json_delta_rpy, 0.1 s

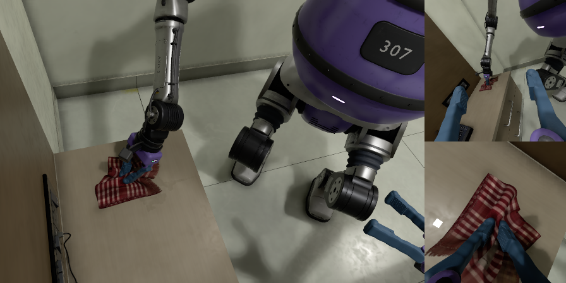R 455 -433 419, 46 -24 -86, -44 -90 1, 3. L 421 95 704, -34 -93 -12, -89 36 -28, 100. Camera 803 -148 1209, -58 -14 -80, -42 89 15

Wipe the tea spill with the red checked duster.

{"right": {"position": {"x": 4.3, "y": 18.9, "z": 0.0}, "rotation": {"roll": 0.1, "pitch": 0.1, "yaw": 1.5}, "grip": 0.02}}
